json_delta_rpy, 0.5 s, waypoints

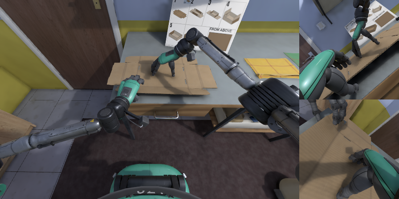R 624 -75 800, 0 2 -100, 10 99 2, 95, tips 15 -8 124, 21 102 126, 4 102 126, -13 102 121, -27 98 105. L 492 48 820, 59 -18 -78, -75 23 -62, 56, tips 15 -12 124, 21 -82 125, 4 -82 125, -13 -83 122, -28 -84 109. Base. Head 0 44. Camera 167 0 1218, 56 0 -83, 0 -100 0

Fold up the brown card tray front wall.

{"right": {"position": {"x": 0.2, "y": 1.0, "z": -8.5}, "rotation": {"roll": 0.0, "pitch": -0.1, "yaw": 0.0}, "thumb": {"thumb_x": 0.9, "thumb_y": -0.5, "thumb_z": -0.2}, "index": {"index_x": -0.1, "index_y": 0.0, "index_z": 0.1}, "middle": {"middle_x": 0.1, "middle_y": 0.3, "middle_z": 0.0}, "ring": {"ring_x": 0.1, "ring_y": 0.2, "ring_z": -0.1}, "little": {"little_x": -0.7, "little_y": 3.0, "little_z": -2.0}}, "left": {"position": {"x": 7.9, "y": 0.0, "z": 0.3}, "grip": 0.57, "thumb": {"thumb_x": -0.1, "thumb_y": -0.3, "thumb_z": 0.0}, "index": {"index_x": 0.0, "index_y": 0.2, "index_z": 0.0}, "middle": {"middle_x": 0.0, "middle_y": -0.6, "middle_z": -0.1}, "ring": {"ring_x": 0.0, "ring_y": 0.2, "ring_z": 0.0}}, "base": {"forward": 0.0, "left": -0.1, "turn_left": 0.0}}
